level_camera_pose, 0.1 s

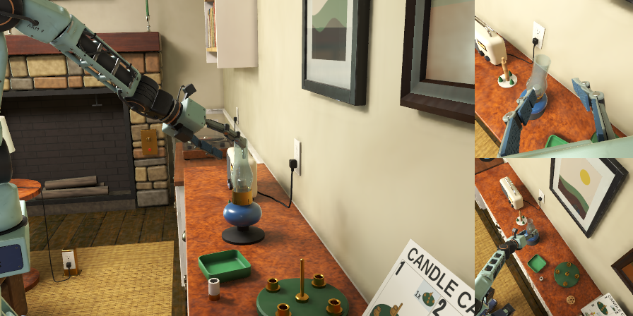R -32 254 1155, 68 57 46, 73 -46 -51, 79. Camera 542, -1 24 97, 100 3 0
R492564539568557546573454449079

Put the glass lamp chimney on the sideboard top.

R489558542573554542558483421079
